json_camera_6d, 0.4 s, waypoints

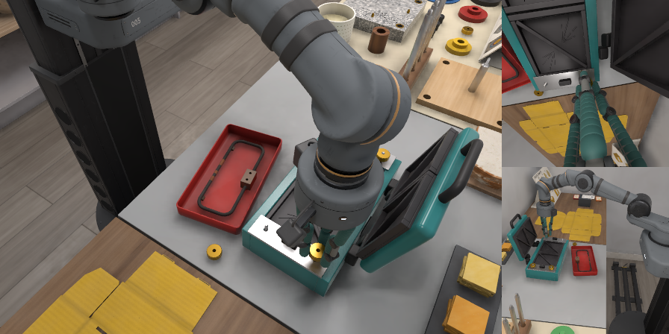R 105 128 603, 0 64 77, 100 0 0, 25. Base. Camera 647, 1 -64 -77
{"arm": {"position": [0.105, 0.128, 0.603], "rotation": [0.002, -0.767, 0.641, 1.000, 0.003, 0.001], "gripper": 0.025}, "base": [0.000, 0.000, 0.000]}

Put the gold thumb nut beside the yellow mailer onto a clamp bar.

{"arm": {"position": [0.105, 0.132, 0.608], "rotation": [0.002, -0.767, 0.641, 1.000, 0.003, 0.000], "gripper": 0.016}, "base": [0.000, 0.000, 0.000]}
